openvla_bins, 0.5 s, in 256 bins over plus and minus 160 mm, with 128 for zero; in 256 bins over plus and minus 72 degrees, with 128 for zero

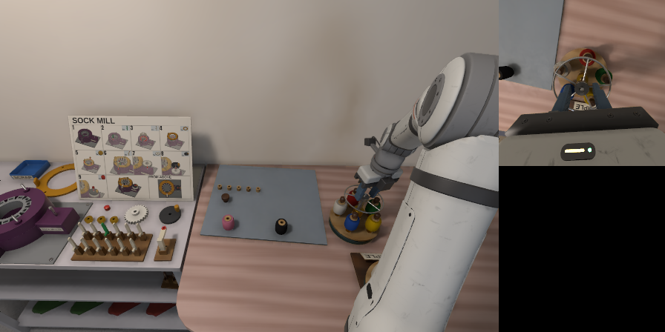R 361 90 759, -2 69 73, 97 -15 18, 41. Base. Camera 721, 0 -76 -65

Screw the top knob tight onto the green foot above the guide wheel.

72 99 120 127 115 116 101 128 128 128
